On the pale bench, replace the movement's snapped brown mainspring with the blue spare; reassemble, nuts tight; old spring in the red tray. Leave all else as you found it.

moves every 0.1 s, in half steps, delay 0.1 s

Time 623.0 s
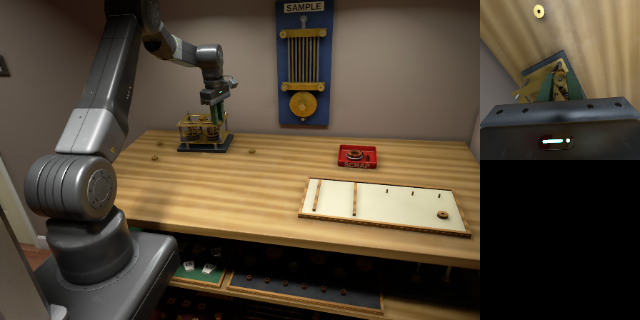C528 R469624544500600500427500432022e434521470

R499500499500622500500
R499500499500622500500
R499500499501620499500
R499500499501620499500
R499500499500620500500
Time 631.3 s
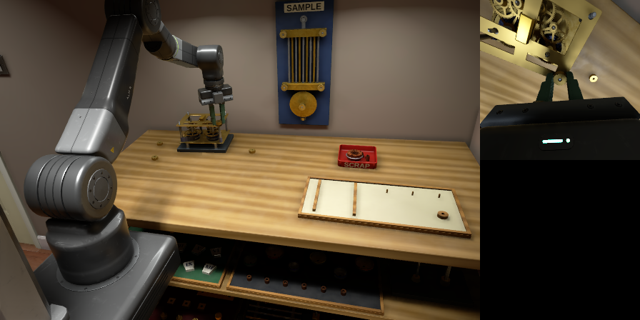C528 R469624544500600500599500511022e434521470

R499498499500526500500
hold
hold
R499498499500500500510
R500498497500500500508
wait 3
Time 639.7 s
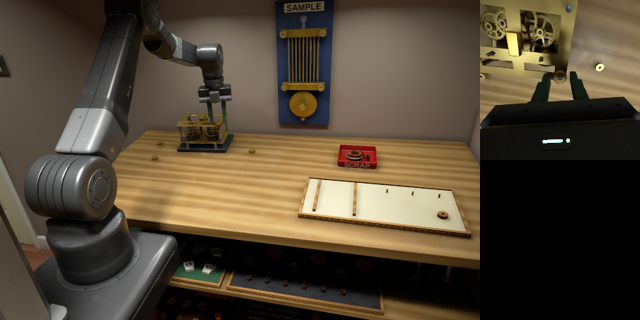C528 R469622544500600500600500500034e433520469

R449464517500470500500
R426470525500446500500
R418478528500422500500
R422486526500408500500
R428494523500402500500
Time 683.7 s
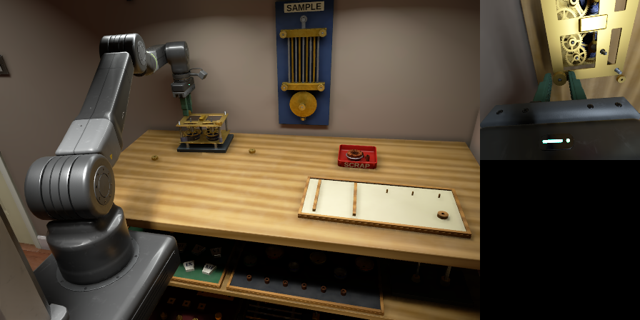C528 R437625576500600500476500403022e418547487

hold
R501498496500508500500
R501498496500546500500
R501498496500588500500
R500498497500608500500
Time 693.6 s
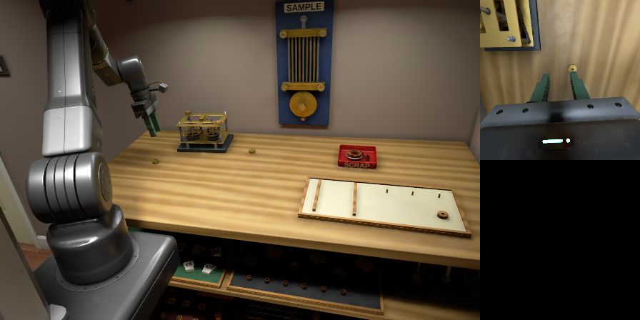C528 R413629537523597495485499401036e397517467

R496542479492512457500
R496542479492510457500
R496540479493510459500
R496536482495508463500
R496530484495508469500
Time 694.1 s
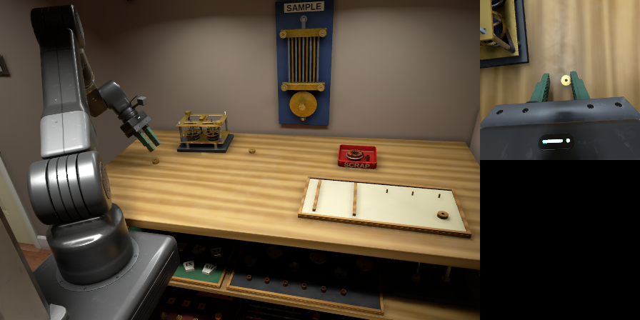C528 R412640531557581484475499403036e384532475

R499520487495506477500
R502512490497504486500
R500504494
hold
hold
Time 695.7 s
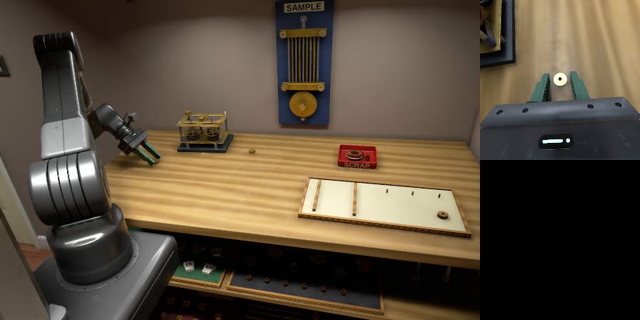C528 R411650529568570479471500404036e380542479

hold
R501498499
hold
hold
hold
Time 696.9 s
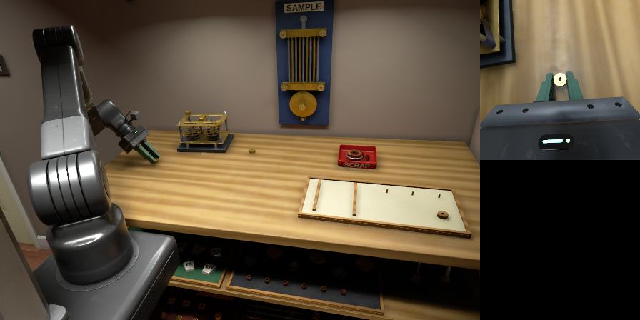C528 R411649529559578482471500404022e383536477

R501488499511500537500
R500490497514500543500
R500490497515500547500
R499492499515500550500
R500494500515500552500
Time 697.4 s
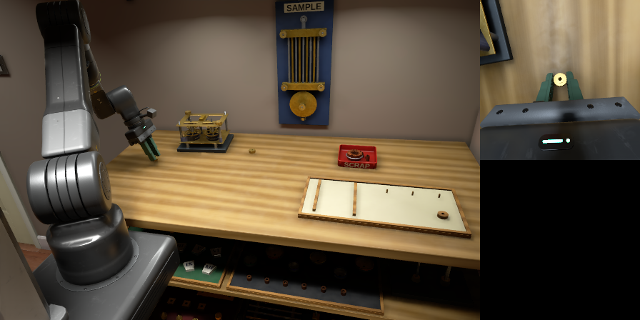C528 R411647529524597493471500404022e395522471

R501496499516500554500
R501496499516500554500
R500498497515500555500
R500502497514500554500
R499504499514500551500
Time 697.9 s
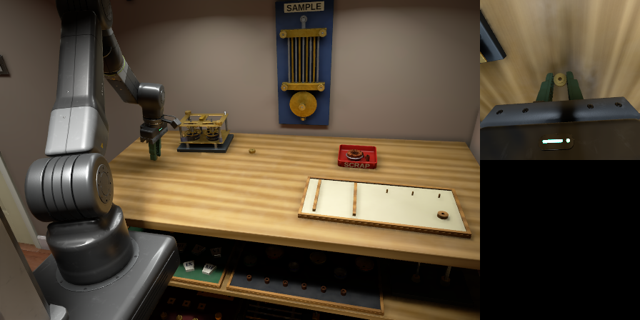C528 R411647529475597507471500404022e412516469

R499504499515500550500
R499506499514500545500
R500508497512500541500
R497508497510498535500
R499506499508498528500
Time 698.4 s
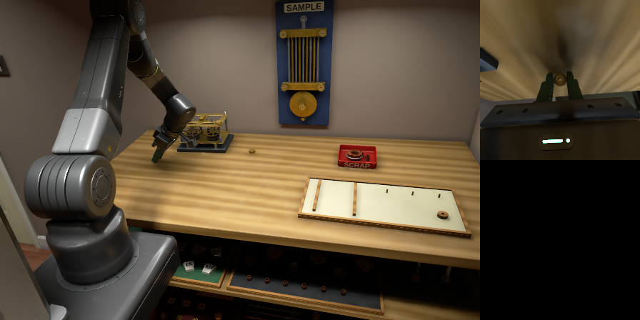C528 R411649530440578518471500404022e428523472

R499506499505500520500
R500504497504500513500
hold
hold
hold
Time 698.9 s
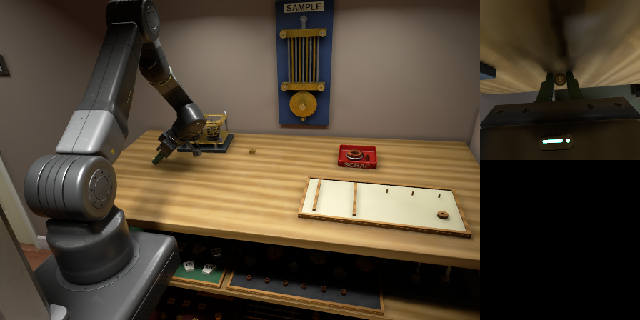C528 R411650530432571520472500404022e432526474

R499498499500500500514
hold
hold
hold
hold
hold
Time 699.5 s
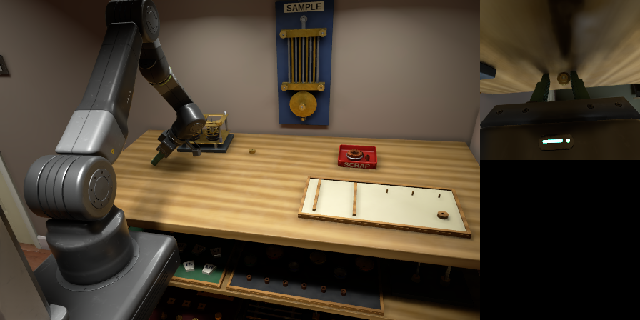C528 R411650530432571520471500404036e432526474

R499496496499500496500
R500494494497500491500
R499492493496500484500
R497494491493500476500
R496492493492500469500
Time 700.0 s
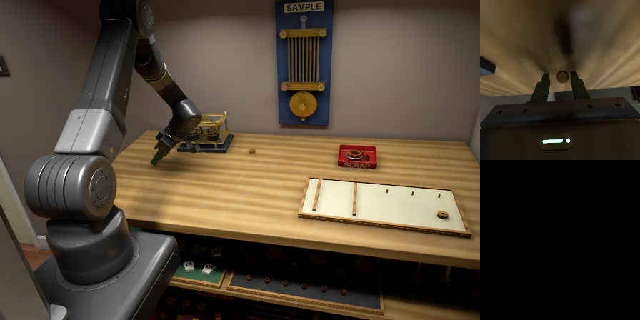C528 R410649528441579517472500404036e427522472

R496492496489500463500
R497494497486500457500
R499494499485500453500
R500494500485500450500
R499494499485500448500
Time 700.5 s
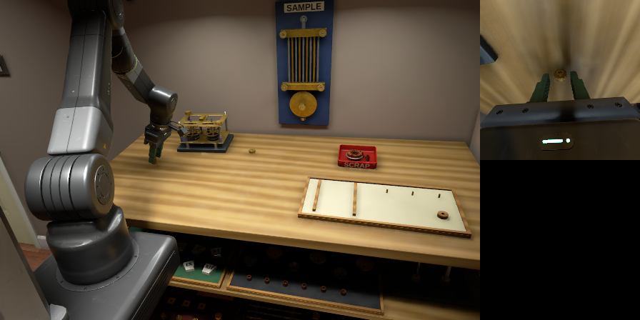C528 R410647528476597506472499404036e411516469

R499496499485500445500
R499496499485500445500
R500498497485500445500
R501498499485500445500
R500498500485500448500
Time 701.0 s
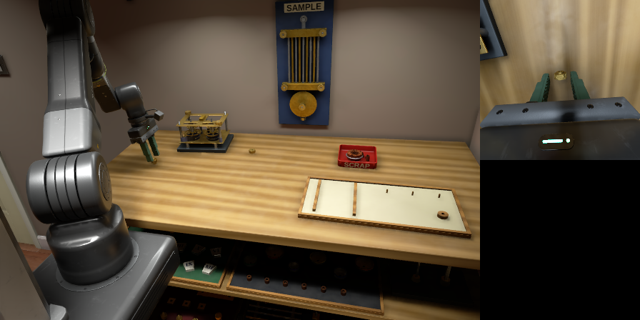C528 R409646528525596492471500404036e393522471

R500498500486500452500
R500500497488500456500
R501500496489500460500
R501500499490500467500
R501502499493500473500
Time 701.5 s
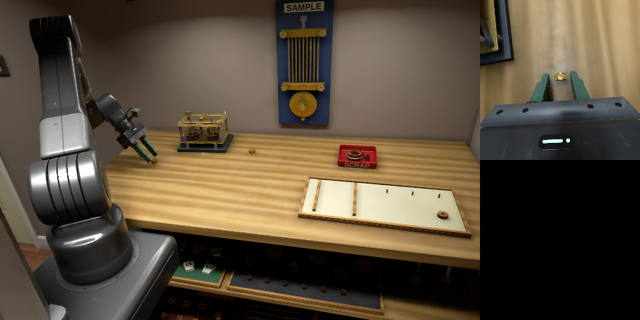C528 R409646529560578482471500404036e382535476

R503504497495500480500
R501502496496500487500
R500500497
hold
hold
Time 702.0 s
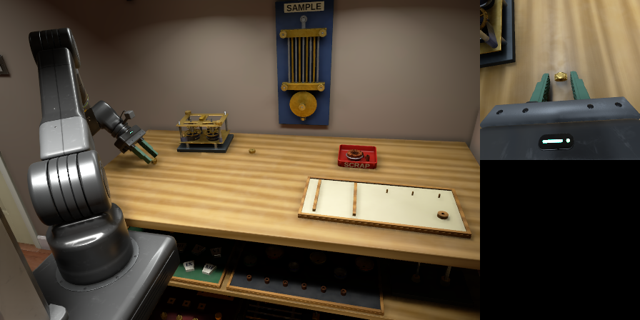C528 R409647528568571480471500404036e379540477

hold
R503504497
R504508496
R503510494
R501508496
R500504497
hold
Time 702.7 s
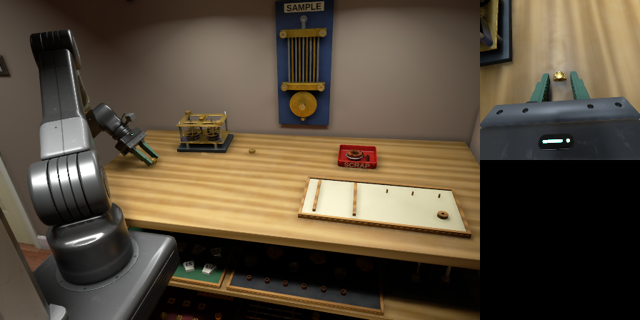C528 R409650528568571479471500404036e379541478

hold
R501498499500500500464
hold
hold
hold
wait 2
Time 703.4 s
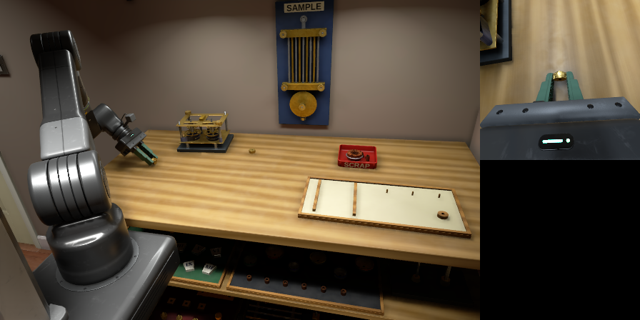C528 R409650528568571479471500404022e379541478

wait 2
R501496496501500504500
R501494496503500509500
R501490499506500517500
R501490499508500523500
R501488499510500530500
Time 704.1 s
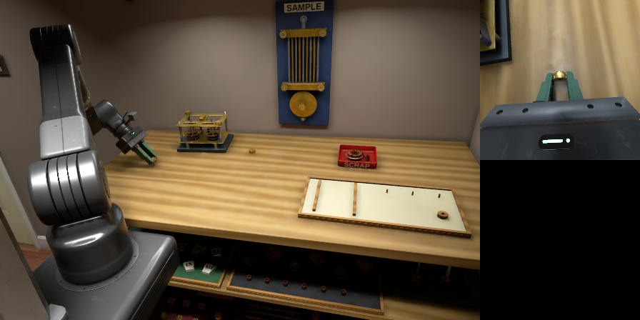C528 R409648528559579482471500404022e382535476

R500488497511500537500
R500488497512500544500
R500490497514500545500
R501492499515500550500
R501494499515500552500
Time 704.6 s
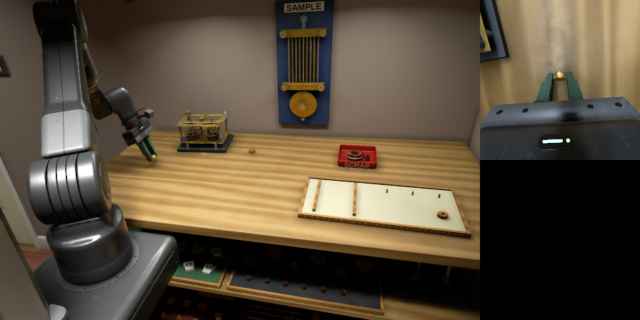C528 R409646528524597493471500404022e394521470

R501494499516500554500
R500496497516500554500
R500500497515500555500
R500504497514500554500
R499504499515500552500
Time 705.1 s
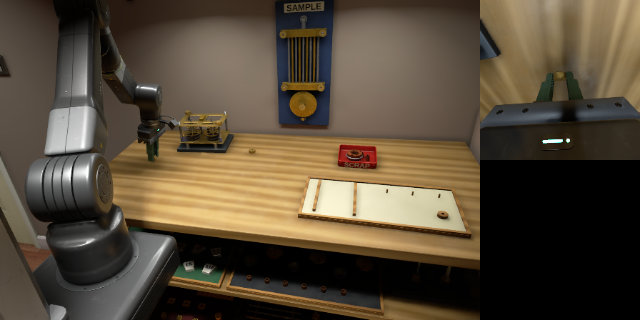C528 R409647528475597507471500404022e411516468

R499504499515500550500
R500506497514500545500
R500508497511500540500
R499508499510498535500
R497508497508498528500
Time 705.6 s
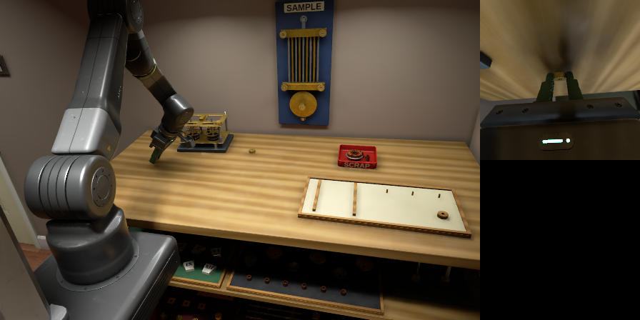C528 R409649528440578518471500404022e427522472

R500506497505500520500
R500502497504500513500
R499500499
hold
hold
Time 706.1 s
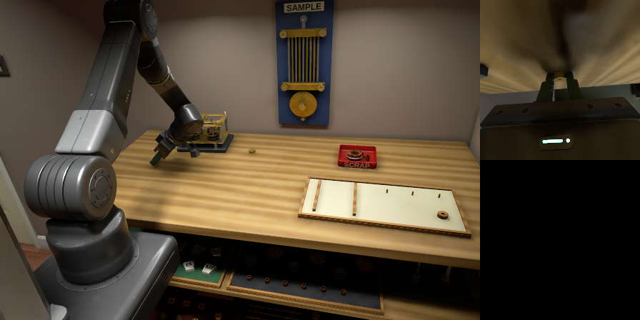C528 R409650528432571520471500404022e431525474

hold
R500500497500500500512
hold
hold
hold
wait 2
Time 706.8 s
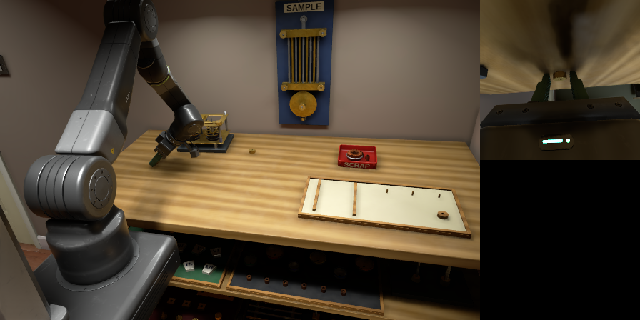C528 R409650528432571520471500404034e431525474

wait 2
R500494497499500493500
R500490497496500487500
R499488499493500476500
R500488497489500466500
R500486497488500459500
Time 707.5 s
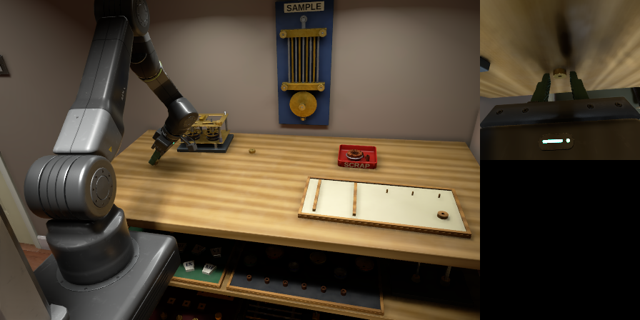C528 R409648528445582516471500404034e424520471

R501486499488500453500
R501490499485500450500
R501494499485500450500
R501498499489500455500
R501500499489500460500
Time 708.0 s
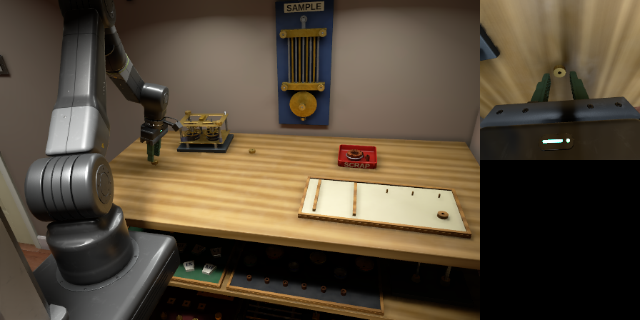C528 R409646528484599505471500404034e407515468

R501502499490500470500
R501504499495500480500
hold
R501500496500500497500
hold
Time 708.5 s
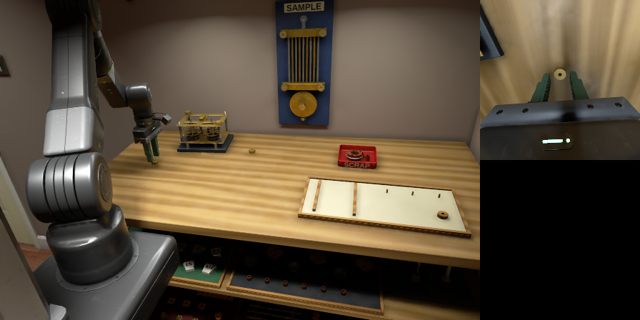C528 R410647528500600500471500404034e402517468

hold
R500506497
R500514497
R501518499
R501516499
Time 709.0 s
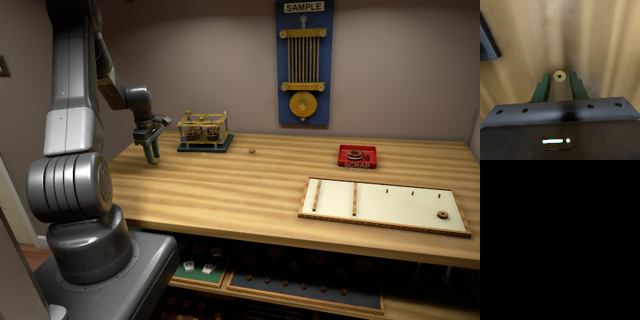C528 R409649528500600500471500404034e401519470

R501512499
R500506497
R500502497
hold
hold
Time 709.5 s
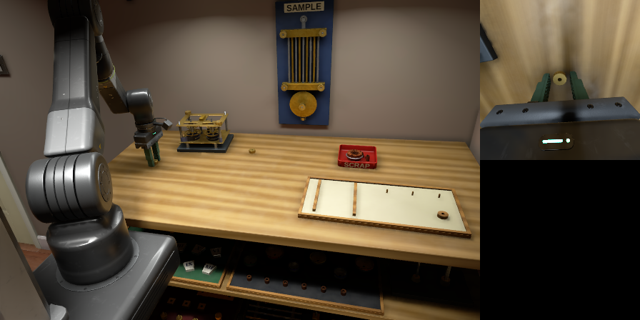C528 R409651528500600500471500404034e401520471

hold
R501498499500500500466
hold
hold
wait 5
R501488499
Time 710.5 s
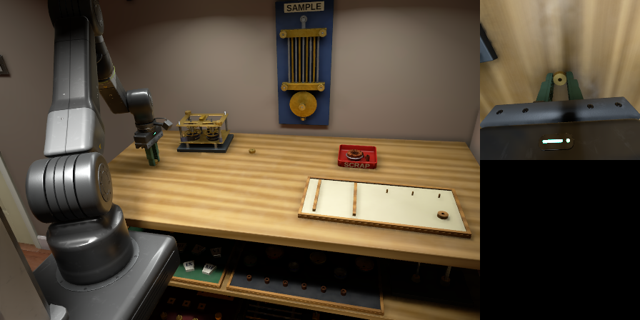C528 R409651528500600500471500404022e401520471

R501474499
R503454497500494500500
R504436499500484500500
R508420506500454500500
R515414513500424500500
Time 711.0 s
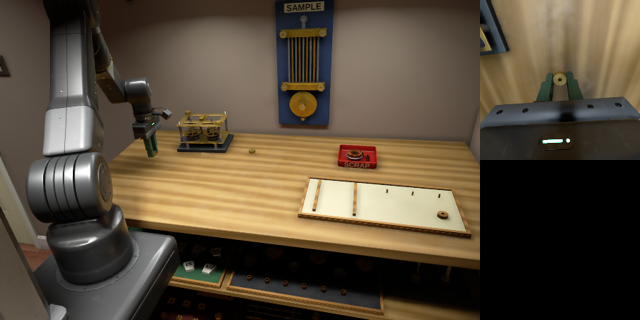C528 R410638528500600500488500401022e403512464

R522418520500408500500
R529426530500400500500
R538438539500396500500
R546448544500396500500
R553462551500400500500
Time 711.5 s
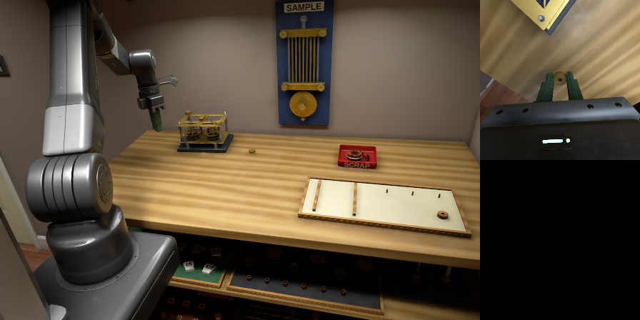C528 R419620538500600500571500430022e408509461

R556476554500408500500
R553492551500434500500
R546504544500462500500
R532512530
R518514516
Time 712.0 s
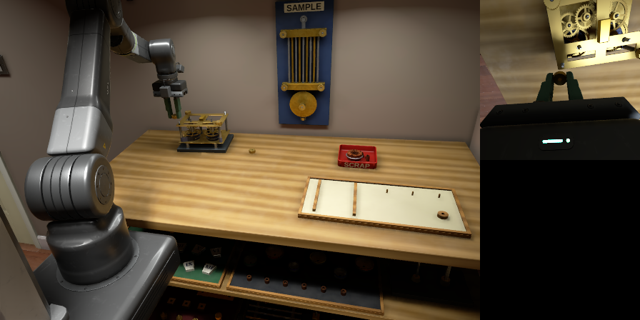C528 R432618550500600499597500474022e414517470

R508510506
R503506500
hold
hold
R501498499500498500500
